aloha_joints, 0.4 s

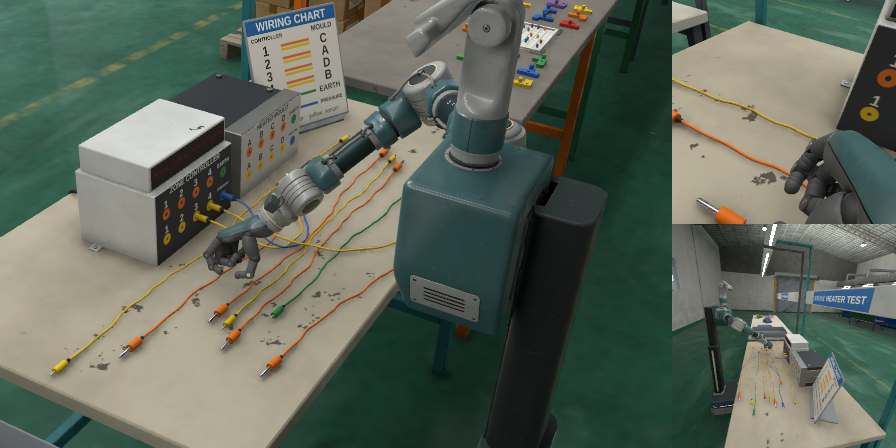R joints 80 57 -119 100 43 -13 81, 532 -142 903, -7 47 -88, 99 12 -1, 13, tips 17 27 107, 18 67 108, 7 44 74, -10 40 66, -21 40 59. Torso joints 802. Base. Camera -223 1110 1948, 33 -78 -53, -90 -43 7
[1.395, 0.991, -2.070, 1.746, 0.751, -0.218, 1.420, 0.14, 0.017, 0.027, 0.107, 0.018, 0.067, 0.108, 0.007, 0.044, 0.074, -0.010, 0.040, 0.066, -0.021, 0.040, 0.059, 0.802, 0.000, 0.000, 0.000]

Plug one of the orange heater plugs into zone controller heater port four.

[1.363, 0.948, -2.081, 1.705, 0.755, -0.172, 1.380, 0.14, 0.017, 0.027, 0.106, 0.018, 0.067, 0.108, 0.007, 0.044, 0.074, -0.010, 0.040, 0.066, -0.021, 0.040, 0.059, 0.802, 0.000, 0.000, 0.000]
